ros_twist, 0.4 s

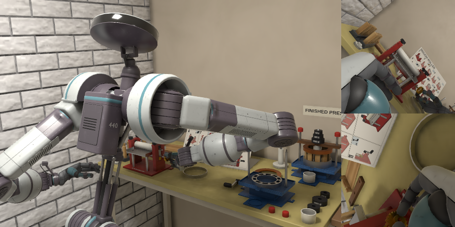R 470 178 86, 5 100 -3, 64 -6 -76, 4, tips 24 40 133, 27 74 135, 9 56 79. L 135 369 82, 46 -89 -4, -89 -46 -3, 60, tips 21 -18 153, 30 -98 155, 6 -98 154. Base. Camera -765 -930 675, 74 64 -20, 65 -76 -5

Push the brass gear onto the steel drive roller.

right_twist: {linear: {x: 0.006, y: 0.016, z: -0.003}, angular: {x: 0.09, y: -0.01, z: -0.07}}
right_gripper: {position: 0.000}
right_thumb: {thumb_x: 0.000, thumb_y: 0.000, thumb_z: 0.000}
right_index: {index_x: 0.000, index_y: 0.000, index_z: 0.000}
right_middle: {middle_x: 0.000, middle_y: 0.000, middle_z: 0.000}
left_twist: {linear: {x: 0.000, y: 0.000, z: 0.000}, angular: {x: 0.00, y: 0.00, z: 0.00}}
left_gripper: {position: 0.060}
left_thumb: {thumb_x: 0.000, thumb_y: 0.000, thumb_z: 0.000}
left_index: {index_x: 0.000, index_y: 0.000, index_z: 0.000}
left_middle: {middle_x: 0.000, middle_y: 0.000, middle_z: 0.000}
cmd_vel: {linear: {x: 0.000, y: 0.000}, angular: {z: 0.000}}
